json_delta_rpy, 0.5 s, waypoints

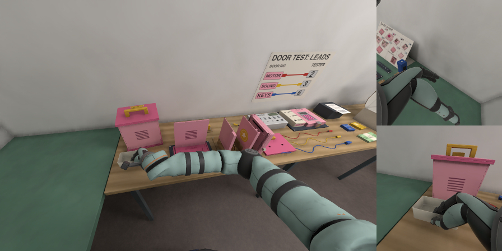R 491 146 60, 5 64 -76, 100 -8 0, 0, tips 13 33 105, 21 43 106, 5 44 105. L 363 441 410, 73 47 -50, 66 -67 33, 81, tips 13 10 103, 18 -89 104, 3 -89 105. Base. Head -10 32. Camera 171 -14 528, 73 -15 -66, -17 -98 3

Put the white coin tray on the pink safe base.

{"right": {"position": {"x": 8.3, "y": -178.9, "z": 18.1}, "rotation": {"roll": 0.9, "pitch": -2.4, "yaw": -0.2}, "thumb": {"thumb_x": 2.1, "thumb_y": 10.1, "thumb_z": -3.2}, "index": {"index_x": -2.4, "index_y": -6.1, "index_z": -2.3}, "middle": {"middle_x": -0.7, "middle_y": -4.8, "middle_z": -2.2}}, "left": {"position": {"x": 0.2, "y": -0.4, "z": 0.0}}, "base": {"forward": 0.0, "left": 0.2, "turn_left": 0.0}}
